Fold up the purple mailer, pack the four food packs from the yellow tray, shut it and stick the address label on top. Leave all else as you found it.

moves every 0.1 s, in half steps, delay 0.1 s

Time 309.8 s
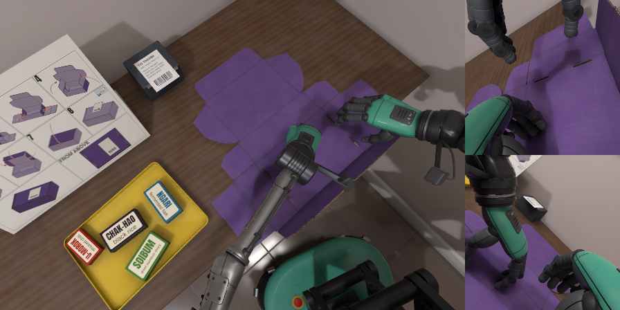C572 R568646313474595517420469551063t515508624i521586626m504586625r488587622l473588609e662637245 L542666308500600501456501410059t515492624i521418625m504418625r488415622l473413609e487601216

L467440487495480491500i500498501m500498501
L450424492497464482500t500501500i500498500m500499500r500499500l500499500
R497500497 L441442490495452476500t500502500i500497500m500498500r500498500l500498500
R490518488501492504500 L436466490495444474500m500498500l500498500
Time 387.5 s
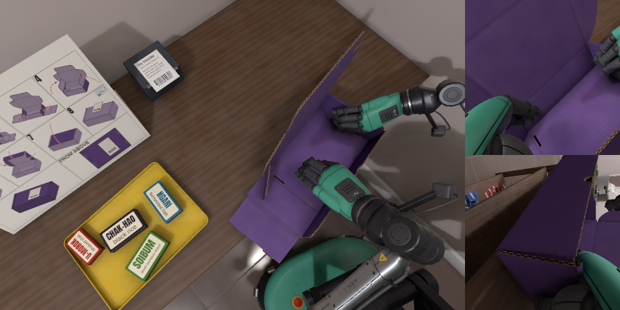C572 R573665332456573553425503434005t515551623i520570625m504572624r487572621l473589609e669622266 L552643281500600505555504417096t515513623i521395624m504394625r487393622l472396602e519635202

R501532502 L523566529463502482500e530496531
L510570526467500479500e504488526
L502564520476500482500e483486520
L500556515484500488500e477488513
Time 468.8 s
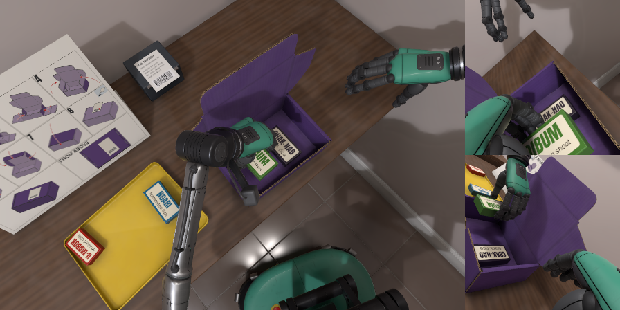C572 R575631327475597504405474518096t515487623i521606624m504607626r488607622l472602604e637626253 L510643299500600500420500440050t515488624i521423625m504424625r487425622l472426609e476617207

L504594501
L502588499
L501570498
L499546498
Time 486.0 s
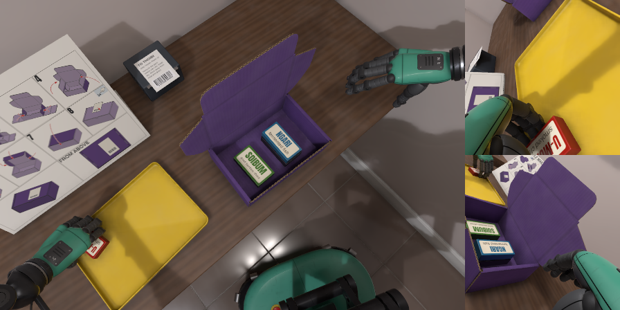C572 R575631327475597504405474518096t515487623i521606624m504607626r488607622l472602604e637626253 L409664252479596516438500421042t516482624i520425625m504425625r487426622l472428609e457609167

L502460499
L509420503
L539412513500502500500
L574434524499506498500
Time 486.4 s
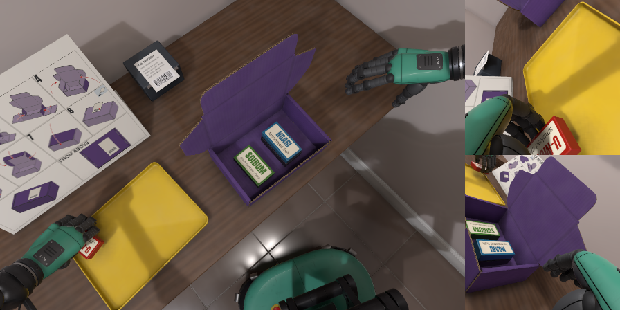C572 R575631327475597504405474518096t515487623i521606624m504607626r488607622l472602604e637626253 L412653253479596516438500421042t516482624i521425625m504426625r487426621l472429609e455605163

L594460531499508498500
L602474535500508500500
L606484535500508500500
L606484535500508500500
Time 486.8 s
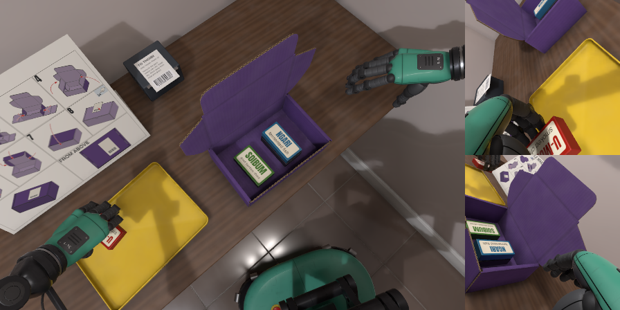C572 R575631327475597504405474518096t515487623i521606624m504607626r488607622l472602604e637626253 L432647260480596516434499425042t516482624i521425625m504426625r487427621l472429609e455605159

L606484535501508498500
L606482535501508498500e501506512
L608484535501508498500
L606484535500508500500t500476495i500515497m501506499
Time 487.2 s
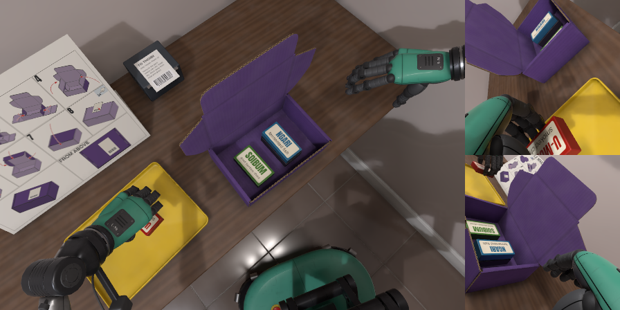C572 R575631327475597504405474518096t515487623i521606624m504607626r488607622l472602604e637626253 L453644267481597518430499428042t516482624i521425625m504426625r487427621l472429609e456606162

L606484535500508500500
L607484537502508499500
L607486539501508498500
L606488542499508498500
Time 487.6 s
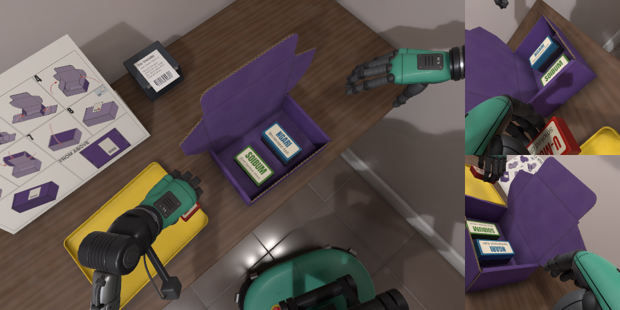C572 R575631327475597504405474518096t515487623i521606624m504607626r488607622l472602604e637626253 L475641274482597518427499432042t515483624i521426625m504426625r487426621l472429609e458611170

L601492547500508500500
L597498555502508499500
L594504564502508499500
L589508570500508500500
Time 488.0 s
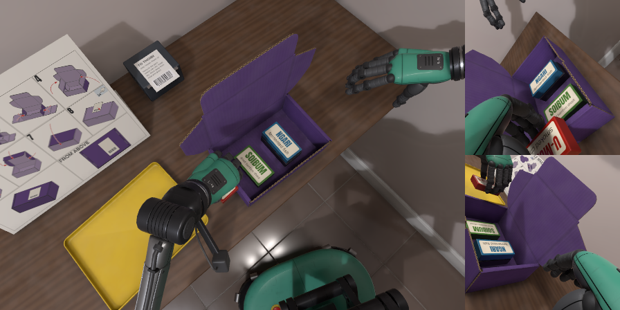C572 R575631327475597505405474518096t515487623i521606624m504607626r488607622l472602604e637626253 L492641284483597519423499436042t515483624i521426625m504426625r487426621l472429609e462615181

L586512573500508500500
L579512569502508499500
L552508543
L520502517
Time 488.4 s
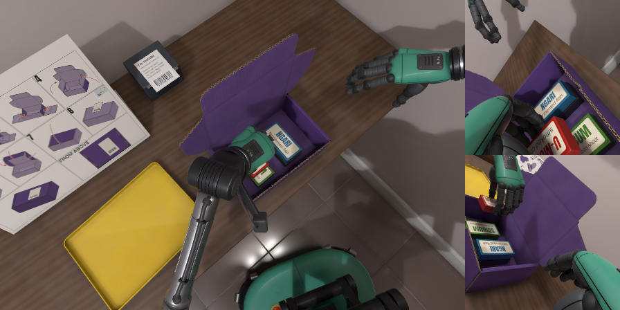C572 R575631327475597504405474518096t515487623i521606624m504607626r488607622l472602604e637626253 L509643299484597520420499440042t515483624i521426625m504426625r487426621l472429609e473619200

hold
hold
hold
hold
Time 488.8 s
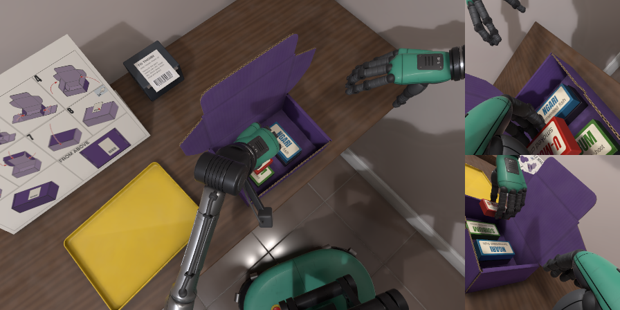C572 R575631327475597504405474518096t515487623i521606624m504607626r488607622l472602604e637626253 L509643299484597520420500440042t515483624i521426625m504426625r487426621l472429609e473619200

L502542501
L502580501
L504590499
L501564498
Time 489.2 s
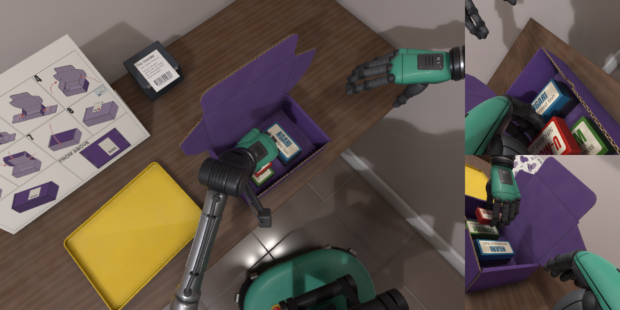C572 R575631327475597504405474518096t515487623i521606624m504607626r488607622l472602604e637626253 L510655299484597520420499440042t515483624i521426625m504426625r487426621l472429609e475622198

L501534498
hold
L500500500
hold
hold
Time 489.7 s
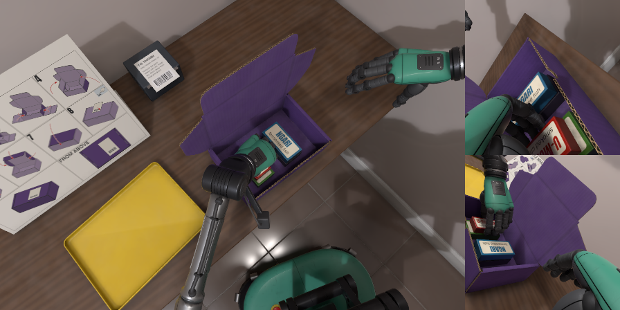C572 R575631327475597504405474518096t515487623i521606624m504607626r488607622l472602604e637626253 L510659299484597520420500440043t515483624i521426625m504426625r487426621l472429609e476623197

Lt500488498i500507499m500503499r500502500
L500498500t500499500i500501500m500501500r500501500
L500496500t500501500i500499500m500499500r500499500l500499500
L500488500t500501500i500498500m500498500r500498500l500498500
L500448500t500501500i500498500m500497500r500497500l500497500
L501404502500496500500t500502500i500497500m500497500r500497500l500496500
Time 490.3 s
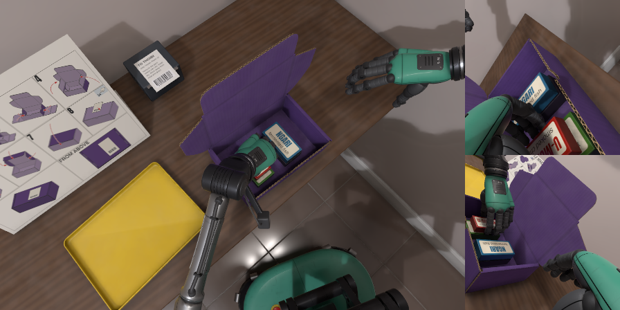C572 R575631327475597504405474518096t515487623i521606624m504607626r488607622l472602604e637626253 L510656299484597520420500440048t515486624i521423626m504423625r487424621l472428609e475622197

L501382504503482497500t500504500i500495500m500495500r500494500l500490500
L504392505504464493500t500503500r500494500l501491500
L506406507507450490500
L509416508509446487500l500496500
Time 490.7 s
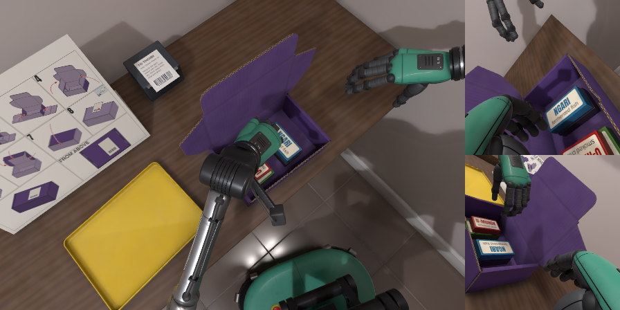C572 R575631327475597504405474518096t515487623i521606624m504607626r488607622l472602604e637626253 L510634300484597520435505424055t515489625i521419626m504419625r487418621l473418609e474619201

L508422506509444487500
L506424507509444489500
L507424508509442489500t500499500
L509424508509442489500
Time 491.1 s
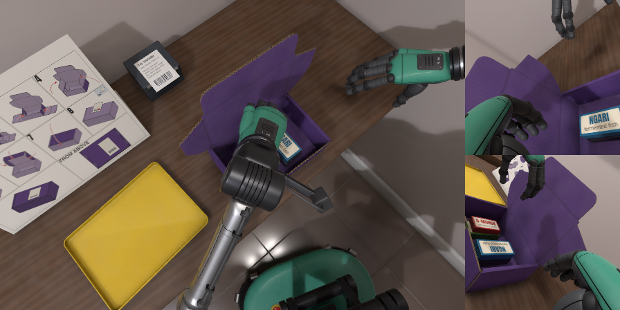C572 R575631327475597504405474518096t515487623i521606624m504607626r488607622l472602604e637626253 L512619301485597521470515406056t515489624i521418626m504418625r487417621l472415609e478619205

L509424508507444490500
L509426508507444490500
L509426508507444490500
L509426508509444489500
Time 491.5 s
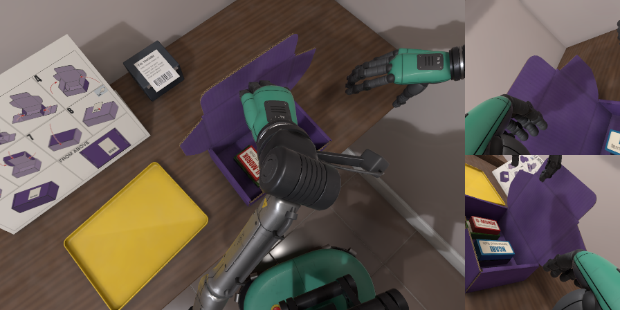C572 R575631327475597504405474518096t515487623i521606624m504607626r488607622l472602604e637626253 L513604303485597520510522403055t515488624i521418626m504418625r487417621l472415609e485616216

L507424508507444490500e529450562
L503426516507444490500e512428563
L484432538508448491500e494410558
L464446561507454494500e484402546
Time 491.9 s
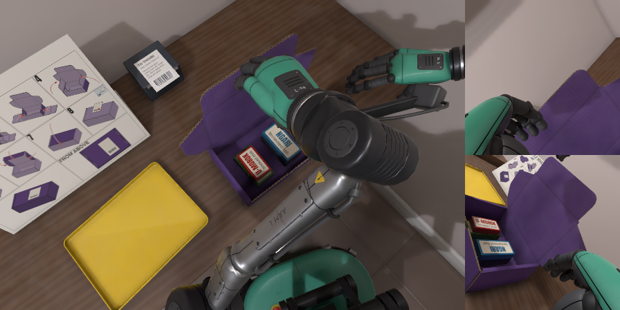C572 R575631327475597504405474518096t515487623i521606624m504607626r488607622l472602604e637626253 L513589307485597521547525416055t515488624i521418626m504418625r487417621l472415609e488603228

L443468582503472495500e481418528
L434488588503488497500e488446516
L453502560
L480504525
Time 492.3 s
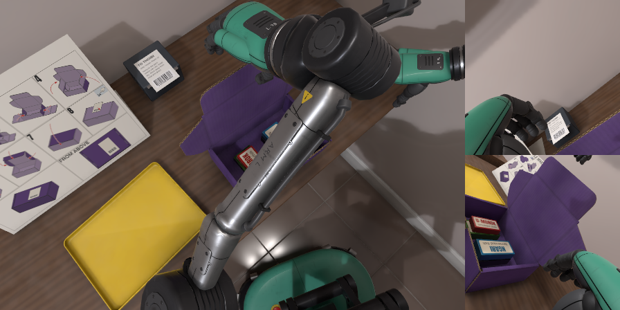C572 R575632327475597504405474518096t515487623i521606624m504607626r488607622l472602604e637626253 L502585322484597520559525423055t515488625i521418626m504418625r487417621l472415609e486591232

hold
hold
hold
hold
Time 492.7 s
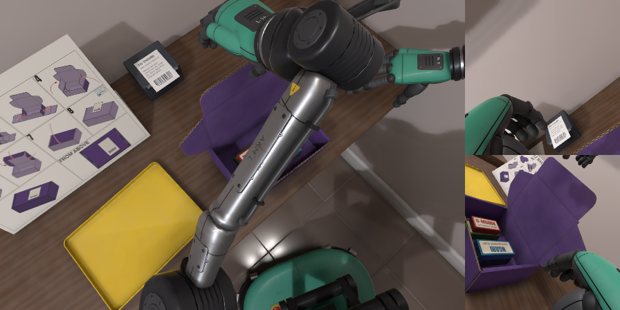C572 R575631327475597504405474518096t515487623i521606624m504607626r488607622l472602604e637626253 L502585322484597521558526423055t515488625i521418626m504418625r487417621l472415609e485591232

hold
R502500499 L502500501 B500499501
R504500499500502500500 L506498505500502500500 B499498504
R508498500 L508498506500504500500 B499496507
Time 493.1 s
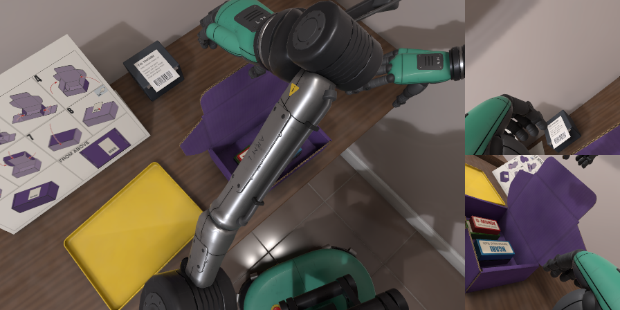C572 R575631327475597504405474518096t515487623i521606624m504607626r488607622l472602604e637626253 L502585322484597521558526423055t515488625i521418626m504418625r487417621l472415609e486591232

R510498499500504500500 L509498508500504500500 B498495509
R512498499500506500500 L512498511500504500500 B498493512
R514502498500506500500 L515500514500506500500 B497492515
R516498497500506500500 L515498516500508500500 B497491517
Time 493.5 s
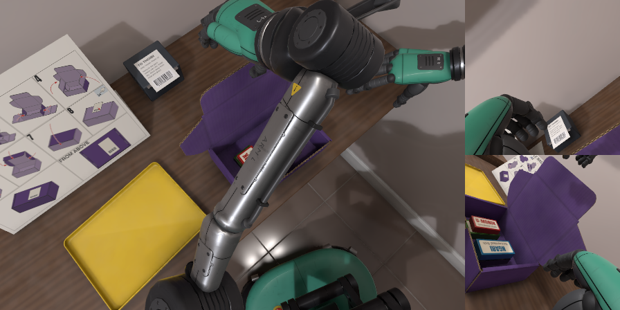C572 R575631327475597504405474518096t515487623i521606624m504607626r488607622l472602604e639626254 L502585322484597520558526423055t515488625i521418626m504418625r487417621l472415609e487591231

R518500499500508500500 L518500518500508500500 B497490519
R518500499500508500500 L518498520500508500500 B497488521
R520500498500508500500 L519500522500508500500 B496487523
R522500498500510500500 L523498522500510500500 B496487524
